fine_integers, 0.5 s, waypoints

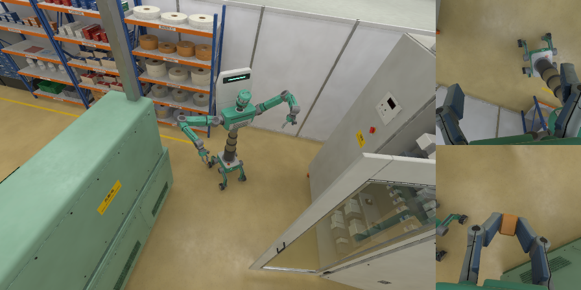R 382 -551 157, 50 17 -85, 32 -95 -1, 21. L 482 300 441, 0 0 -100, 0 -100 0, 116. Base. Camera 1440 -1070 1713, -58 35 -74, 44 90 8
38161,-55083,15673,-28936,-4694,-8322,2110,48173,30000,44147,-31413,-8,-16,11598,0,0,0

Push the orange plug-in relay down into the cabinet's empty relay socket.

38302,-55014,15666,-28946,-4696,-8311,39,48346,30051,44058,-31415,-7,22,11600,14485,-824,1730
